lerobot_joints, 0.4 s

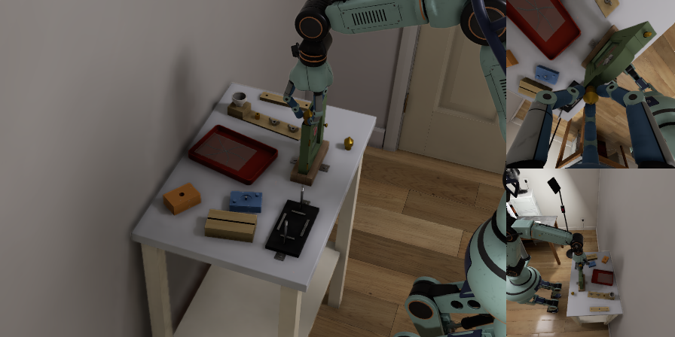R joints -3 9 92 -1 68 170, 462 21 204, 0 0 -100, -97 -23 0, 22, tips 0 -18 146, 16 10 146, -17 9 146. Torso joints 164. Base. Camera 43 1356 1315, 28 -68 -68, -92 -39 1
{"j1.pos": -2.7, "j2.pos": 9.1, "j3.pos": 91.7, "j4.pos": -0.6, "j5.pos": 68.1, "j6.pos": 169.6, "grip.pos": 15, "thumb_x.pos": 0.0, "thumb_y.pos": -18.3, "thumb_z.pos": 146.4, "index_x.pos": 16.3, "index_y.pos": 9.8, "index_z.pos": 146.3, "middle_x.pos": -16.8, "middle_y.pos": 9.0, "middle_z.pos": 146.4, "t1.pos": 164.3, "forward.pos": 0.0, "left.pos": 0.0, "turn_left.pos": 0.0}

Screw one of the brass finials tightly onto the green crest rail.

{"j1.pos": -2.7, "j2.pos": 9.1, "j3.pos": 91.6, "j4.pos": -0.6, "j5.pos": 68.1, "j6.pos": 132.3, "grip.pos": 19, "thumb_x.pos": 0.0, "thumb_y.pos": -20.7, "thumb_z.pos": 146.1, "index_x.pos": 18.8, "index_y.pos": 10.7, "index_z.pos": 146.1, "middle_x.pos": -18.3, "middle_y.pos": 10.7, "middle_z.pos": 146.2, "t1.pos": 164.3, "forward.pos": -0.1, "left.pos": 0.0, "turn_left.pos": 0.0}
